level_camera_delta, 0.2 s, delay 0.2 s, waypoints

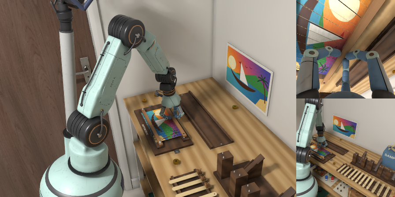R 45 872 1178, 11 99 5, 95 -12 28, 12, tips 0 -22 132, 6 6 132, -10 6 131. Base. Camera 1691, -5 54 84, 100 10 0

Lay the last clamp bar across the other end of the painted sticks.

R500508500500499500488t500504498i498496498m501498499 B499500500
